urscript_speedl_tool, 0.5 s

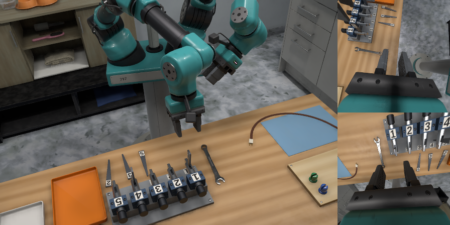R 9 624 656, 5 98 -17, -95 0 -32, 46. L 90 595 861, -71 64 -30, -31 10 95, 28. Camera 832, -5 65 76, 100 7 0

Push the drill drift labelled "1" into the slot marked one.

speedl(in_tool([-0.020, -0.006, -0.041, 0.00, 0.00, 0.00]), a=5) # right
rq_move(118) # right
speedl(in_tool([0.000, 0.000, 0.000, 0.00, 0.00, 0.00]), a=5) # left
rq_move(180) # left
